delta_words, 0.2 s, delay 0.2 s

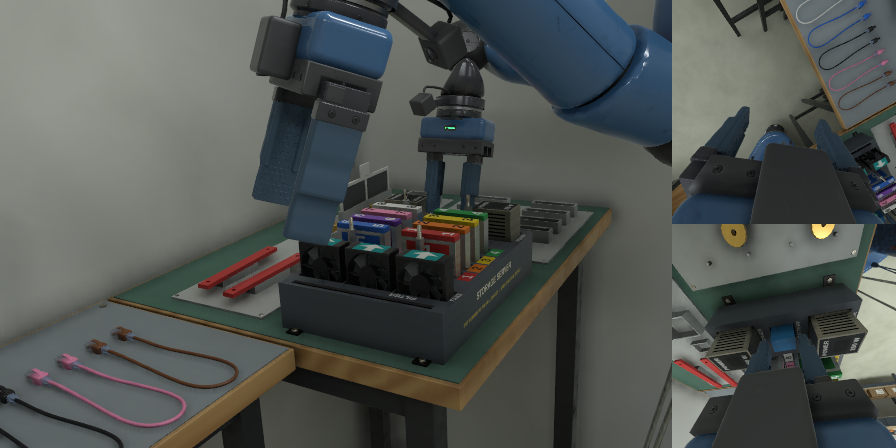R 144 261 912, -15 96 -23, 84 0 -55, 41. L -39 115 440, -33 94 -9, -29 0 96, 94. Base. Camera 352, -2 29 96, 100 7 0

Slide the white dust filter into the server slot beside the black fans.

R left 13 up 71 away 41 tipaway 2 tipright 1 close 19 L right 0 B500500500
